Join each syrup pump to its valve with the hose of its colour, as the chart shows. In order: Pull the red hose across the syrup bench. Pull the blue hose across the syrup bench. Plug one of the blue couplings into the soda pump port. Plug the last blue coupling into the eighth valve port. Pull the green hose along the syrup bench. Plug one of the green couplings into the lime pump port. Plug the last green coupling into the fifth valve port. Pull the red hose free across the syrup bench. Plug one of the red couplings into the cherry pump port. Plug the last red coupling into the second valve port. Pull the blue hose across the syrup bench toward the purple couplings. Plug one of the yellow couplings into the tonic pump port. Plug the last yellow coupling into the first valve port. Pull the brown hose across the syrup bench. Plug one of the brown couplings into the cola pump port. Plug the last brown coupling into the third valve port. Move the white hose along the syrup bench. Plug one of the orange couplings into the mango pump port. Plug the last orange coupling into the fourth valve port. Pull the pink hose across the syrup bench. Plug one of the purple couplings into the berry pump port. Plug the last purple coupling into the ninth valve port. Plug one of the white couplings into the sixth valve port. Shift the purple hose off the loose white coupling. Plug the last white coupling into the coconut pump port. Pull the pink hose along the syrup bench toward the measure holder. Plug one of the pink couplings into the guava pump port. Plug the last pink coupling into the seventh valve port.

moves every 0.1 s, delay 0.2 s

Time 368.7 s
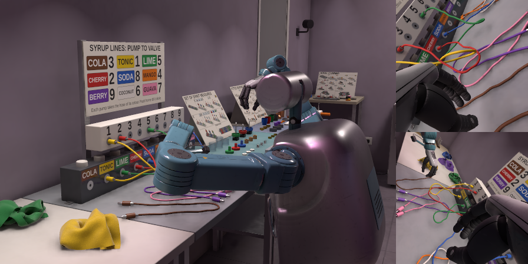C510 R549555717485598488412481456024t515527624i524567625m507566625e612572730 L473606605491600500532503405025t515473625i524434626m506433626e479567513

B543487500
B532490500
B519494500
hold
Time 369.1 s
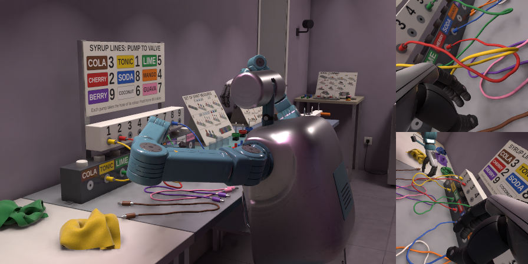C510 R533556733485598488412481456024t515527624i524567625m507566625e598572744 L457606621491600500532502405025t515473625i524434626m506433626e465567527

hold
L494499494500504500500 B500500500
L485500490500509500500
L478500487500512500500
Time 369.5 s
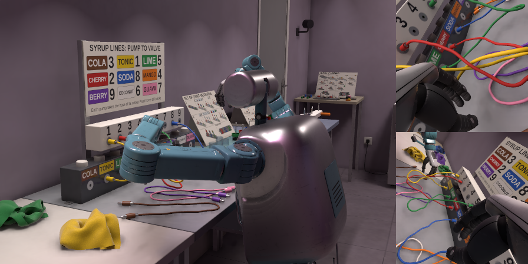C510 R531555734485598488412481456024t515527624i524567625m507566625e596571746 L455606623491600500531503405025t515473625i524434626m506433626e464567528

L478499484500514500500
L482501486500513500500
L487505490499510501500
L493505495499506501500
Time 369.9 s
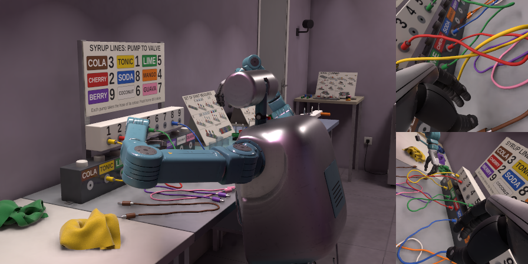C510 R531555735485598488412481456024t515527624i524567625m507566625e596571746 L446606617491600501513503401025t515473625i524434626m506433626e466570523

L498502498
hold
hold
hold
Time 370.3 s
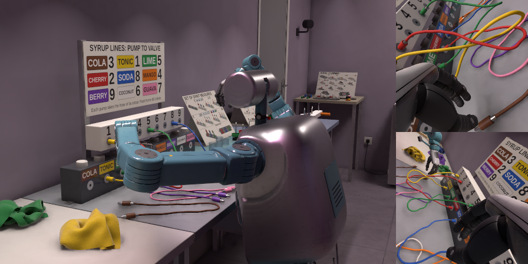C510 R531555735485598488412481456024t515527624i524567625m507566625e596572746 L443607616490600501506502400025t515473625i524434626m506433626e466571523

L497516498500505501500
L494532496500510502500
L494537496500508502500
L497531498500504501500
L500521499
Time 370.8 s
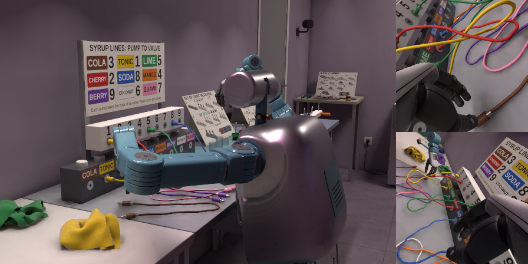C510 R531555735485598488412481456024t515527624i524567625m507566625e596572746 L442616615489599502497502400025t515473625i524434626m506433626e466576522

L500512500
L500505500e500498500
hold
hold
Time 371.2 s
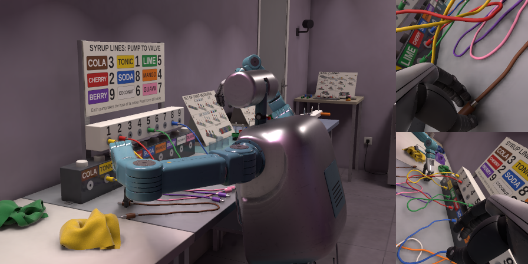C510 R531555735485598488412481456024t515527624i524567625m507566625e596572746 L441623614488599503495502400025t515473625i524434626m506433626e466577522

hold
Lt500496500i500503500m500504500
Lt500494500i500505500m500506500
Li500506500m500506500
Lt500494500i500506500m500506500
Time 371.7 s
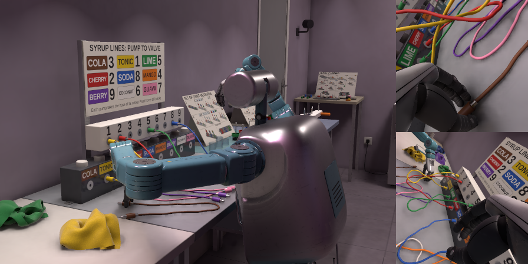C510 R531555735485598488412481456024t515527624i524567625m507566625e596572746 L441623614488599503495502400022t515472625i524435626m506435626e466577522

Lt500494500i500506500m500506500
Lt500499499i500507499m500501499
L500503499t501493498i500504499m500504498
Lt502482494i498508497m499509496
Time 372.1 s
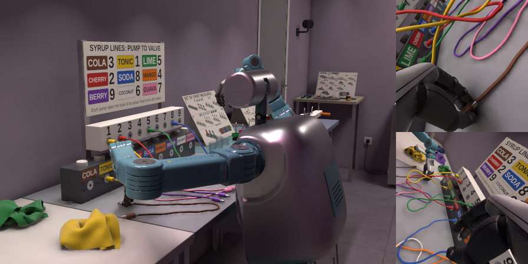C510 R531555735485598488412481456024t515527624i524567625m507566625e596572746 L441623614488599503495502400012t515468625i524440626m506441627e466577522

Lt503471489i497512495m499513494
Lt503469487i497514494m499514493
Li498515494m499515493
hold
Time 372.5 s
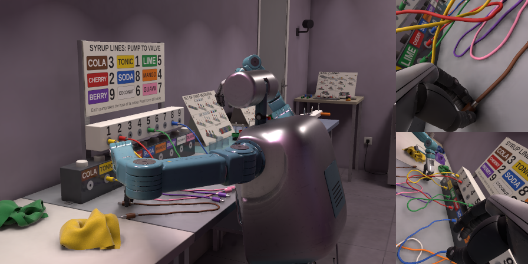C510 R531555735485598488412481456024t515527624i524567625m507566625e596572746 L441623614488599503495502400010t515466625i523441626m506442626e467577522

hold
hold
L500500500500500500500
hold
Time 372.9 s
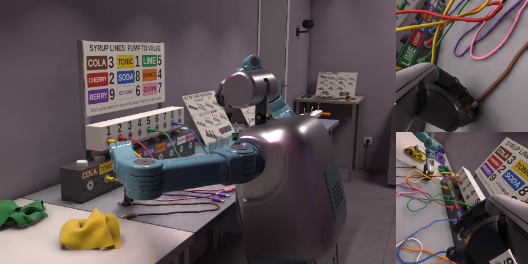C510 R531555735485598488412481456024t515527624i524567625m507566625e596572746 L441623614488599503495502400009t515466625i525442626m506442626e466577522

hold
hold
Lt502482494i497509497m500509496
Lt500497499i500501499m500502499
Lt500501500i500499500m500499500
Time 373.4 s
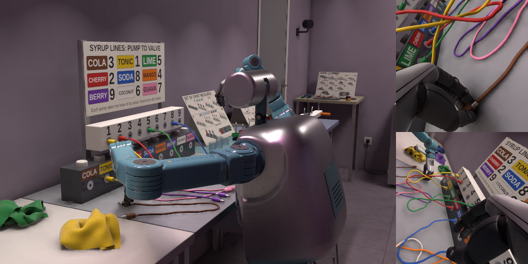C510 R531555735485598488412481456024t515527624i524567625m507566625e596572746 L441623614488599503495502400010t515466625i525442626m506442626e467577521

Lt500501500i501499500m499499500
Lt500501500i500498500m500498500
Lt500502500i500497500m500498500
Lt500506499i500493499m500493499
Lt500505500i499495500m500495500
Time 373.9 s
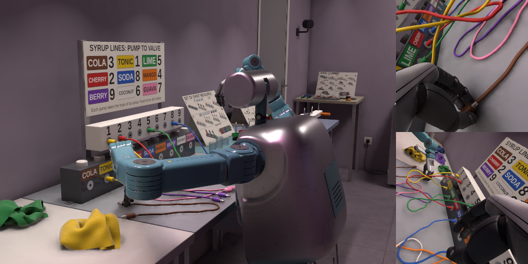C510 R531555735485598488412481456024t515527624i524567625m507566625e596572746 L441623614488599503495502400015t515469625i525439626m506439626e467577522

Lt500502500m500497500
hold
hold
hold
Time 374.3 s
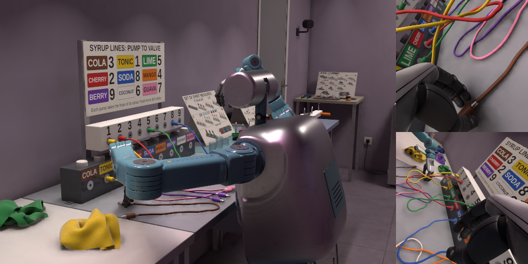C510 R531555735485598488412481456024t515527624i524567625m507566625e596572746 L441623614488599503495502400024t515473625i524434626m506434626e467577522

L499501500t500499500
L498502500
L498502500
Li500501500
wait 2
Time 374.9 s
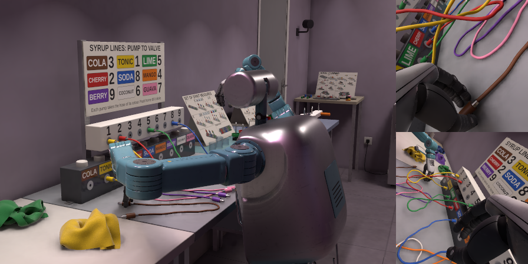C510 R531555735485598488412481456024t515527624i524567625m507566625e596572746 L441623614488599503495502400023t515472625i524434626m506434626e466577522

Lt500495500i500505500m500506500
Lt500494500i500506500
Li500506500m500506500
Lt500494499i500507499m500506499
L500503499499500500500t500499499i500507499m500501499
Lt500495498i499503499m500503498
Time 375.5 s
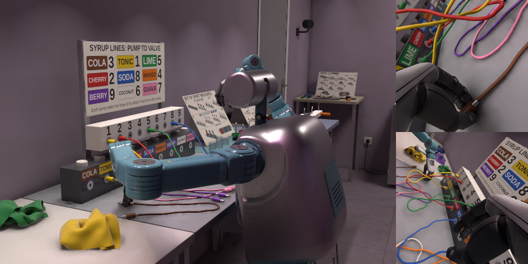C510 R531555735485598488412481456024t515527624i524567625m507566625e596572746 L441623615488599503495503400014t515468625i524439626m506440626e466577522

Lt502483495i498506498m500507497
Lt503473490i497510496m499512495
Lt504470488i497513495m499514494
Li497514494m499514493
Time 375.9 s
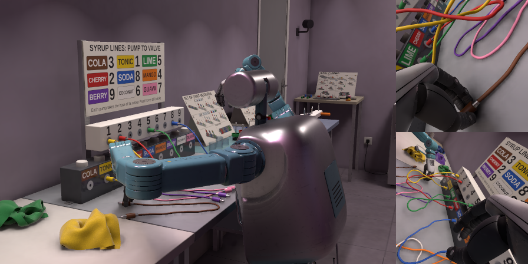C510 R531555735485598488412481456024t515527624i524567625m507566625e596572746 L441623615488599503495502400011t515467624i524441626m507441625e466577522

hold
hold
L497489501499502500500
L493475503498505500500
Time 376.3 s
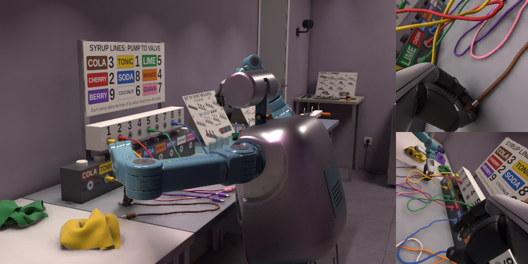C510 R531555735485598488412481456024t515527624i524567625m507566625e596572746 L441623614488599503495502400009t515466624i523442625m507442625e466577522

L487469506496509500500
L482472509495513501500
L479477511495516501500
L480484510494516502500
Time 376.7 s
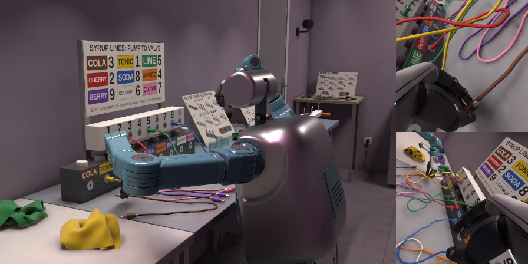C510 R531555735485598488412481456024t515527624i524567625m507566625e596572746 L437614616488599500485498401009t515466624i523441625m507442625e462573529

L479491512494515502500
L478496514495513502500e489491536
L478501514496510502500
L479502512498507502500
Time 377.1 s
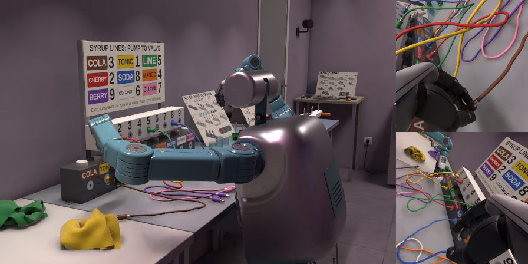C510 R531555735485598488412481456024t515527624i524567625m507566625e596572746 L428608621486599495463490408009t515466624i523441625m507442625e457570544

L487502507499504501500
hold
L500500500
L500500500
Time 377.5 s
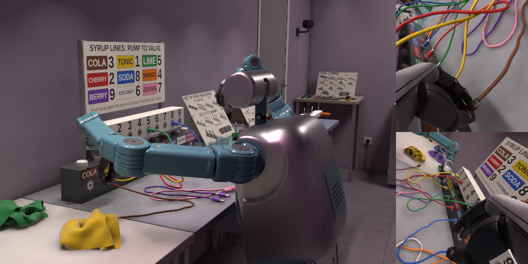C510 R531555735485598488412481456024t515527624i524567625m507566625e596572746 L421608625484598493455487412009t515466624i523441625m507442625e455570552

L498501500
L493506498
L488510496500499501500
L488509498
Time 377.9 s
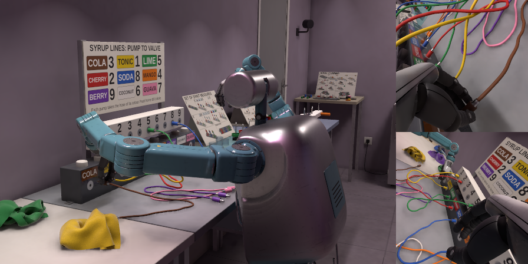C510 R531555735485598488412481456024t515527624i524567625m507566625e596572746 L420609625483598493455486412009t515466624i523441625m507442625e455570552

L490504502
L493501503
L494500502
L495500502
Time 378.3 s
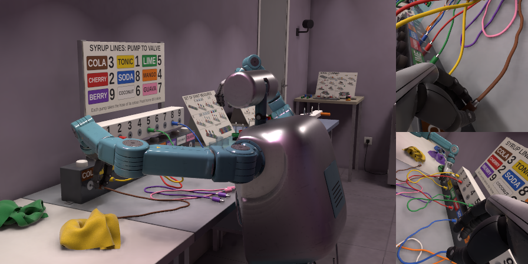C510 R531555735485598488412481456024t515527624i524567625m507566625e596572746 L415612624483598493456486411009t515466624i523441625m507442625e454571554

L496500502
hold
hold
L499500500
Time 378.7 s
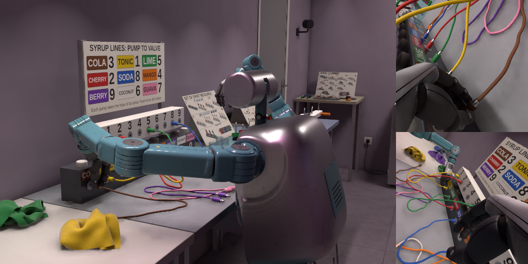C510 R531555735485598488412481456024t515527624i524567625m507566625e596572746 L414612625483598493456486411009t515466624i523441625m507442625e454571556

hold
hold
L498499501501500501500t502472488
L496499501501500502500
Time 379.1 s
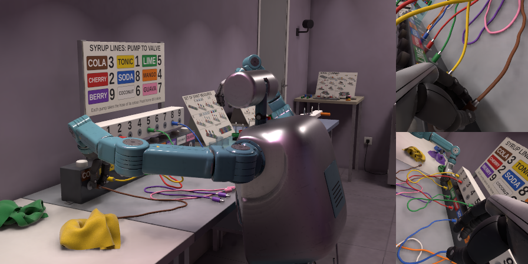C510 R531555735485598488412481456024t515527624i524567625m507566625e596572746 L414612625483598493456486411009t515466624i523441625m507442625e454571556

L495500501501500503500
L495500502
L494500502
L494500502
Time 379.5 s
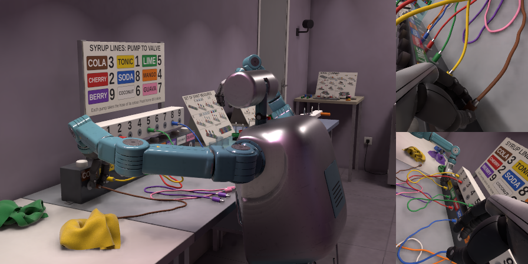C510 R531555735485598488412481456024t515527624i524567625m507566625e596572746 L413611625480598494456486411009t515466624i523441625m507441625e454571556

L493500502
L492500502
hold
hold
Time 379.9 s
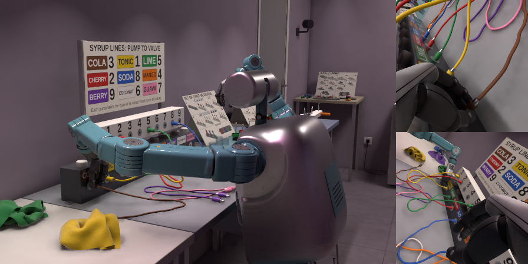C510 R531555735485598488412481456024t515527624i524567625m507566625e596572746 L412612626481598494456486411009t517465624i524441625m507441625e454571558

hold
L496500500501499501500t499486496i499507498m499508497
L498500500t499500500i500501500m500501500
L500500499t500501500i500499500m500499500
L501501499t500501500i500498500m500498500
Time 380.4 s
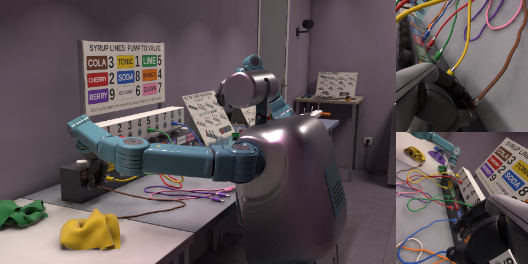C510 R531555735485598488412481456024t515527624i524567625m507566625e596572746 L411611626480598495456486411010t517466624i524440626m507441626e454571558

L502501498t500501499m500498499
L504501498t500502499i500497499m500498499
L504502498500501500500t500503500i500497500m500497500
L503502498t500502500i500498500m500498500
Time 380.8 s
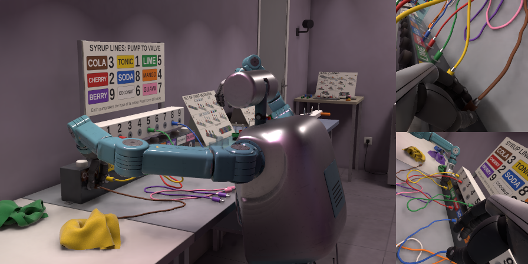C510 R531555735485598488412481456024t515527624i524567625m507566625e596572746 L412612626480598495456486411015t517468624i524438626m507438626e454572556

Lt499501500
hold
Lt498500500
Lm499500500
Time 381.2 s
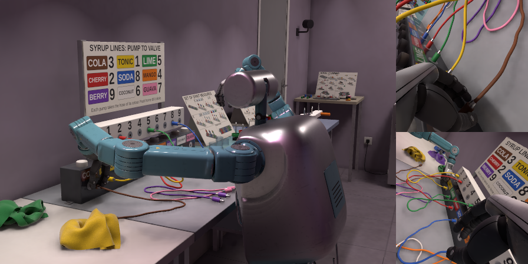C510 R531555735485598488412481456024t515527624i524567625m507566625e596572746 L413612625480598495456486411019t516470624i524436626m507436625e454572555

Lt499498501i500503500m499503500
Lt500496500i500506500m500505500
Lt500495500m500505500
Lt500495500i500506500m500505500
Lt500495499i499503499m500503499
Lt501484495i498508497m499507496
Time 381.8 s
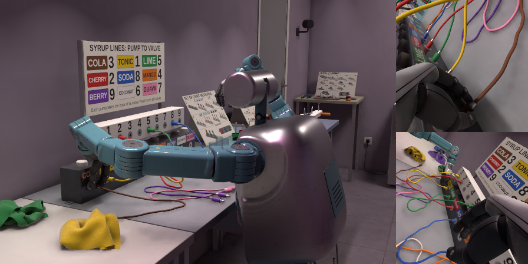C510 R531555735485598488412481456024t515527624i524567625m507566625e596572746 L413612625480598495456486411013t515468625i524440626m507440626e454572555

Lt503474489i497512494m499512493
Lt503472488i497514494m499513493
L500500500t503472488i497515494m499514493
hold
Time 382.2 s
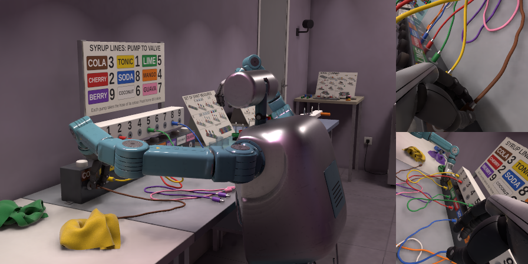C510 R531555735485598488412481456024t515527624i524567625m507566625e596572746 L413612625480598495455486412010t516466624i524441625m506441625e454572555

hold
hold
hold
L499500499
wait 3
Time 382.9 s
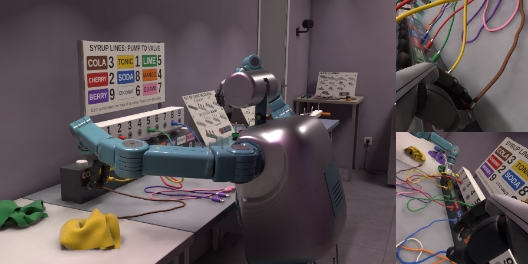C510 R531555735485598488412481456024t515527624i524567625m507566625e596572746 L413612625480598495455486412010t515466624i523441625m506441625e454572555

L498499499499501500500
L496500499
L495500500500500501500
L494500500
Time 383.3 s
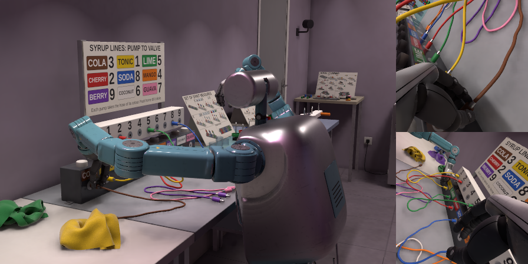C510 R531555735485598488412481456024t515527624i524567625m507566625e596572746 L413612625480598495454486412010t516465624i523441625m506441625e454572556

L493501501
Lt501474489i498516494
hold
hold
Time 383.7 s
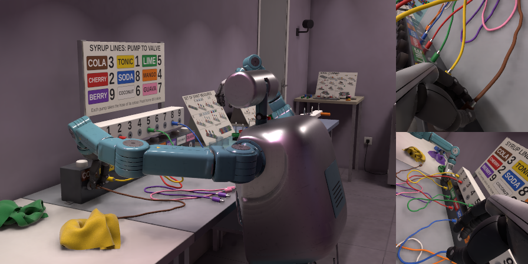C510 R531555735485598488412481456024t515527624i524567625m507566625e596572746 L412612625480598495454486412010t517465624i524440626m506440625e454572556

L495500500
hold
hold
L494500500
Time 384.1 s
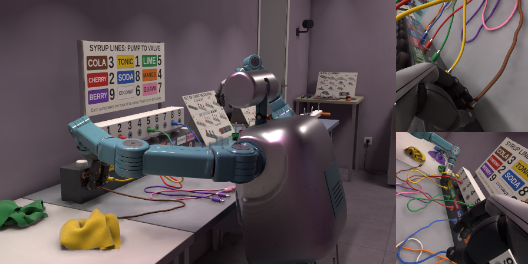C510 R531555735485598488412481456024t515527624i524567625m507566625e596572746 L412612625480598495454486412010t517465624i525441626m506440625e454572556

L493500500
L492500500
L490500501
Lt502473488
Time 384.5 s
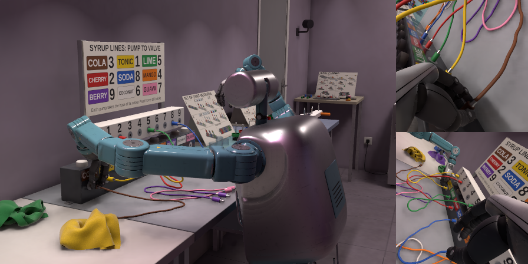C510 R531555735484598488412481456024t515527624i524567625m507566625e596572746 L412612625480598495454486412010t517465624i525440626m506440625e454572557

hold
hold
hold
hold
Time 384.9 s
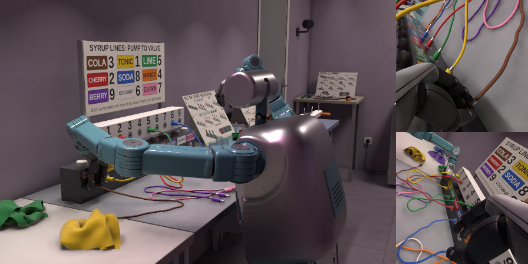C510 R531555735485598488412481456024t515527624i524567625m507566625e596572746 L411612626480598495454486412009t518464624i525440626m506440625e454572558

hold
hold
L496501498t500480492i497512496m499512495
L498501498t500493498i499504499m500504499
L499501499t500501500i500499500m500499500
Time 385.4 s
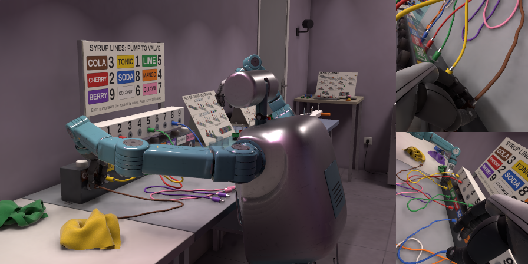C510 R531555735485598488412481456024t515527624i524567625m507566625e596572746 L411612626480598495454486412010t518464624i525440626m506439625e454572558

L501499499500499500500t500501500i500499500
L505490497t500502500i500499500m500499500e501492494
L510480493500499500500t500502500i500498500m500499500
L516476485500494499500t500506500i500495499m500495499
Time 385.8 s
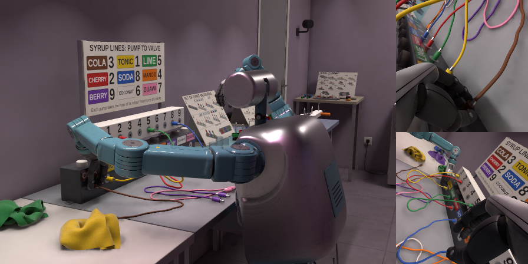C510 R530556735485598488412481456024t515527624i524567625m507566625e596572746 L412611625479598495455486412014t518466624i525437626m506437626e454571556

L519479477501488497500t499506500i499495499m500496499
L516489465502480496500t498504500i499497499
L513500456503474495500t498502500i499500500
L510506453504471494500
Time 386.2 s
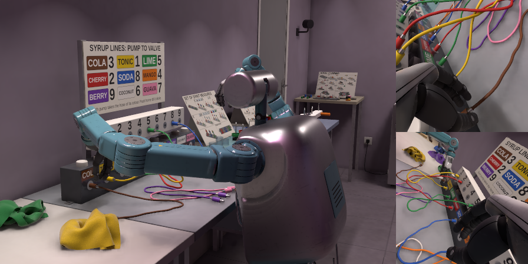C510 R531555735485598488412481456024t515527624i524567625m507566625e596572746 L419602615483598493471488405024t517472624i524433625m506433625e457568541

L509506454504470494500e527506448
L509505456504469495500e531504451
L510503456505470495500
L511502457506471496500
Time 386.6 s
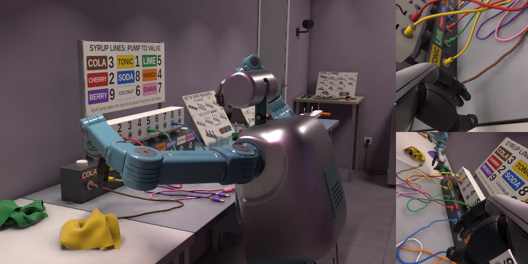C510 R531555735485598488412481456024t515527624i524567625m507566625e596572746 L423605596493600494514495401024t516472624i524433626m506433625e469571519

L510501459505472497500
L508505467504475497500
L505509476504480498500
L502507487502489499500
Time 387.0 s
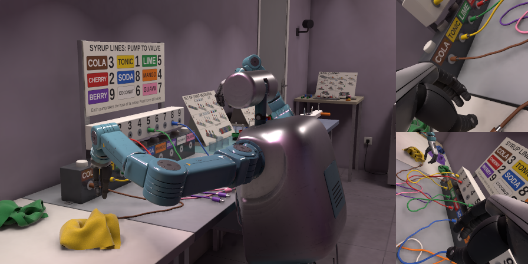C510 R531555735485598488412481456024t515527624i524567625m507566625e596572746 L428606579499600500552501415024t516473624i524433626m506433625e484575504

hold
L500500500500500500500
hold
L500503500
L499516499498504502500
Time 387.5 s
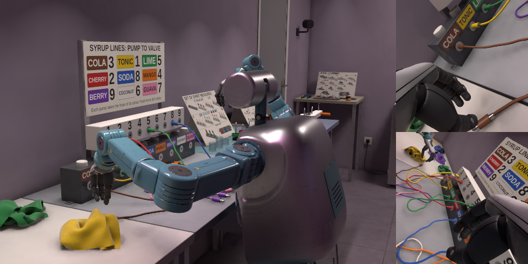C510 R531555735485598488412481456024t515527624i524567625m507566625e596572746 L429608576500600502560502420024t516473624i524433626m506433625e487576501

L499529498497507504500
L500532498497506504500
L501527499
L501519500500501501500
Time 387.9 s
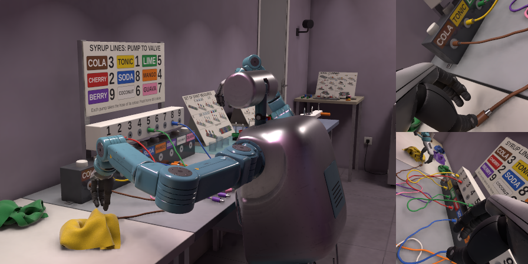C510 R531555735485598488412481456024t515527624i524567625m507566625e596572746 L428616575496600500555502417024t516473624i524433626m506433625e489578500

L500512500
L500506500
hold
hold
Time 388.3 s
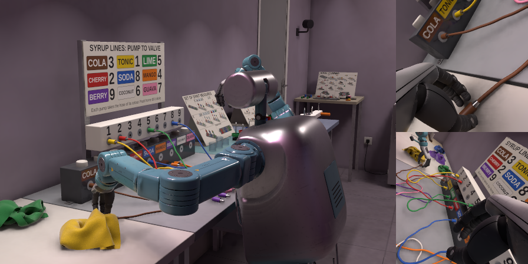C510 R531555735485598488412481456024t515527624i524567625m507566625e596572746 L428623575495600499554502416024t516473624i524433626m506433625e489578500

L500501500t499498500i500503500m500502500
Lt499496500i500506500m500504500
Lm500504500
L499502500t500496500i500506500m500505500
Lt500496500i500506500m500505500
